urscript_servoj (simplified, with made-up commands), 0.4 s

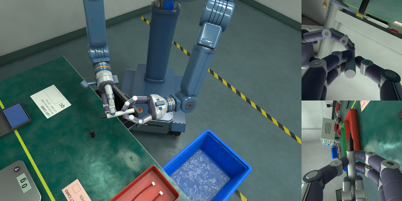R joints 111 5 103 152 -64 -2, 676 -167 879, 87 35 -34, -29 -19 -94, 9, tips 0 -13 145, 12 13 147, -12 13 147. L joints 83 -14 53 125 -75 133, 666 -120 872, 40 -91 7, 87 35 -34, 3, tips 0 12 145, 12 -6 146, -12 -9 146. Torso joints 730. Camera 1067 -61 1461, -62 3 -78, -7 99 9
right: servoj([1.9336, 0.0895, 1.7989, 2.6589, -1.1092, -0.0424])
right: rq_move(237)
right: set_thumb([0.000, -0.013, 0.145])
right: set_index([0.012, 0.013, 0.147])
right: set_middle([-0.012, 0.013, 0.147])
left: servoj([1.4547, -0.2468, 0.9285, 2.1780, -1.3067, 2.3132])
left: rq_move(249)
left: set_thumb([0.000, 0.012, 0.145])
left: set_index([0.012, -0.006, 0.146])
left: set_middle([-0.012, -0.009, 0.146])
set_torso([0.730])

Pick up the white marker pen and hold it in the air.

right: servoj([1.9333, 0.0895, 1.7986, 2.6597, -1.1101, -0.0428])
right: rq_move(233)
right: set_thumb([0.000, -0.015, 0.145])
right: set_index([0.012, 0.015, 0.147])
right: set_middle([-0.012, 0.015, 0.147])
left: servoj([1.4547, -0.2467, 0.9289, 2.1778, -1.3067, 2.3142])
left: rq_move(255)
left: set_thumb([0.000, -0.006, 0.135])
left: set_index([0.012, 0.007, 0.139])
left: set_middle([-0.012, 0.007, 0.139])
